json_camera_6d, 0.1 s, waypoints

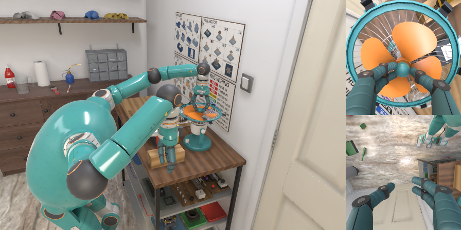R -17 158 783, -2 90 44, -29 -43 86, 36, tips 0 -27 145, 12 26 147, -12 26 146. L 156 -37 1395, -3 89 45, -98 -11 14, 24, tips 0 21 146, 12 -21 147, -12 -20 147. Base. Camera 821, 3 -90 -44
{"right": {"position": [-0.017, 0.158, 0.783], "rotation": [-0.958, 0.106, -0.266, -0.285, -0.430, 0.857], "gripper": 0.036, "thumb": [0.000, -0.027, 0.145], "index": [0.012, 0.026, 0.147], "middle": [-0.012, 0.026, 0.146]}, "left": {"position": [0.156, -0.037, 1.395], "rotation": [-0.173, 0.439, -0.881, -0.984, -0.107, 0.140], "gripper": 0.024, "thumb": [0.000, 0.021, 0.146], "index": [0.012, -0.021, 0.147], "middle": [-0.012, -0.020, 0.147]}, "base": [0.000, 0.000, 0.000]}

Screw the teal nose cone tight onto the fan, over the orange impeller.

{"right": {"position": [-0.017, 0.158, 0.783], "rotation": [-0.958, 0.118, -0.260, -0.285, -0.431, 0.856], "gripper": 0.036, "thumb": [0.000, -0.027, 0.145], "index": [0.012, 0.025, 0.146], "middle": [-0.012, 0.026, 0.146]}, "left": {"position": [0.156, -0.038, 1.393], "rotation": [-0.168, 0.440, -0.882, -0.985, -0.104, 0.135], "gripper": 0.031, "thumb": [0.000, 0.025, 0.145], "index": [0.012, -0.025, 0.146], "middle": [-0.012, -0.024, 0.146]}, "base": [0.000, 0.000, 0.000]}
